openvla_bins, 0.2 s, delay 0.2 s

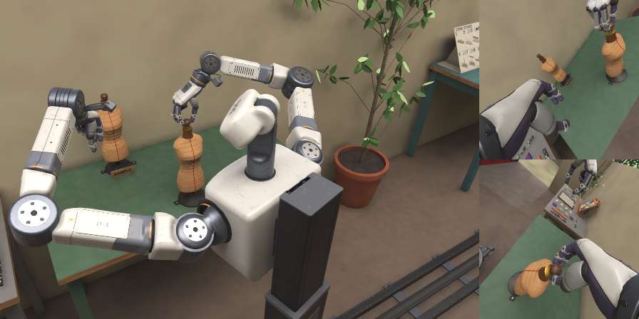R -189 -140 1444, -1 81 59, -89 26 -37, 21, tips 14 29 124, 24 64 125, 7 64 125, -10 43 56, -22 42 50. L -438 -52 1225, -1 81 59, 10 59 -80, 41, tips 15 -19 124, 24 -75 126, 7 -75 125, -10 -41 66, -21 -39 60. Base. Camera 1889, 1 -81 -59

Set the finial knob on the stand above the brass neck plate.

128 127 128 127 186 170 16 128 128 128 128 128 128 128 128 128 128 128 128 128 128 128 128 128 128 128 128 128 110 128 128 128 128 128 128 128 128 128 128 128 128 128 128 128 128 128 128
